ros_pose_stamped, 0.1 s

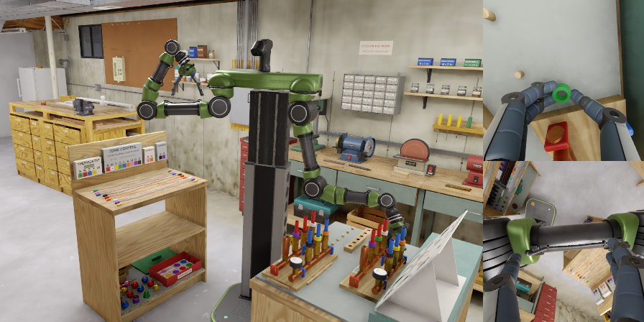R 144 -379 1553, 0 0 -100, 39 -92 0, 126, tips 0 -75 146, 12 74 147, -12 74 147. L 190 706 898, 0 0 -100, 67 75 0, 18, tips 0 17 144, 12 -18 146, -12 -18 146. Base. Camera 1864 570 1733, -90 -33 -27, -35 93 3
right_pose: {position: {x: 0.1439, y: -0.3790, z: 1.5530}, orientation: {x: -0.980, y: -0.197, z: -0.001, w: 0.002}}
right_gripper: {position: 0.1261}
right_thumb: {thumb_x: 0.0000, thumb_y: -0.0749, thumb_z: 0.1456}
right_index: {index_x: 0.0115, index_y: 0.0736, index_z: 0.1467}
right_middle: {middle_x: -0.0115, middle_y: 0.0736, middle_z: 0.1467}
left_pose: {position: {x: 0.1904, y: 0.7057, z: 0.8980}, orientation: {x: -0.357, y: -0.934, z: 0.000, w: 0.002}}
left_gripper: {position: 0.0178}
left_thumb: {thumb_x: 0.0000, thumb_y: 0.0172, thumb_z: 0.1444}
left_index: {index_x: 0.0115, index_y: -0.0176, index_z: 0.1459}
left_middle: {middle_x: -0.0115, middle_y: -0.0177, middle_z: 0.1463}
base: {forward: 0.0000, left: 0.0000, turn_left: 0.000}

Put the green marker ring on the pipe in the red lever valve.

right_pose: {position: {x: 0.1438, y: -0.3792, z: 1.5529}, orientation: {x: -0.980, y: -0.197, z: -0.001, w: 0.002}}
left_pose: {position: {x: 0.1902, y: 0.7062, z: 0.9400}, orientation: {x: -0.357, y: -0.934, z: 0.000, w: 0.002}}
left_gripper: {position: 0.0029}
left_thumb: {thumb_x: 0.0000, thumb_y: 0.0086, thumb_z: 0.1413}
left_index: {index_x: 0.0115, index_y: -0.0104, index_z: 0.1434}
left_middle: {middle_x: -0.0115, middle_y: -0.0097, middle_z: 0.1436}
base: {forward: 0.0001, left: -0.0001, turn_left: 0.000}
